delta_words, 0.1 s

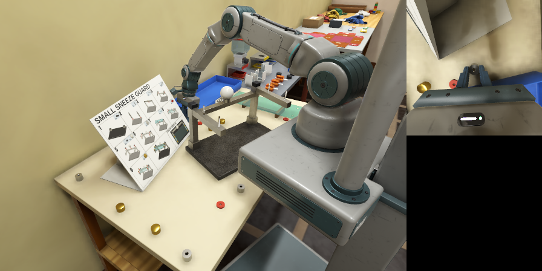R -97 610 1046, -15 98 -14, -70 -1 71, 23. Base. Camera 630, -1 56 83, 100 2 0

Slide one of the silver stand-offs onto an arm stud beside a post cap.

R up 28 near 2 close 23 B500500500
